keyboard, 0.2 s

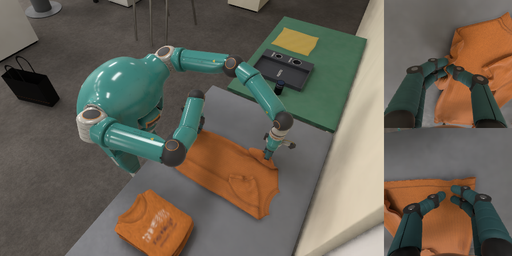R 14 962 747, -1 100 1, 59 0 81, 8, tips 0 -13 144, 12 13 147, -12 12 146. L 334 937 597, -1 100 1, -45 0 -89, 0, tips 0 5 142, 12 -8 145, -12 -8 145. Base. Camera 1000, 0 78 63, 100 0 0

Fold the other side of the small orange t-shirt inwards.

R> d3 r1 w2 e4 z38 thumb 0 -8 0 index 0 7 -1 middle 0 10 0
